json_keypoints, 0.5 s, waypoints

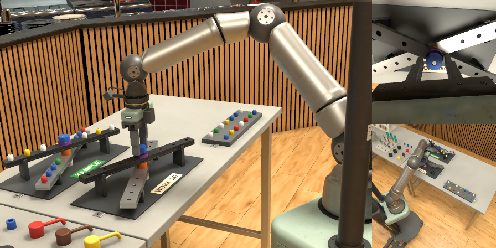R 507 325 902, 0 0 -100, 58 -81 0, 44. Base. Camera -646 965 1422, 78 -54 -33, -58 -81 -4
{"arm": {"points": [506.3, 325.0, 1022.3, 488.3, 350.8, 902.2, 525.2, 299.1, 902.4]}, "base": [0.0, 0.0, 0.000]}

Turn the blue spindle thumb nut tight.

{"arm": {"points": [506.3, 324.8, 1022.3, 500.9, 332.8, 902.3, 512.5, 316.6, 902.3]}, "base": [0.1, 0.0, 0.000]}
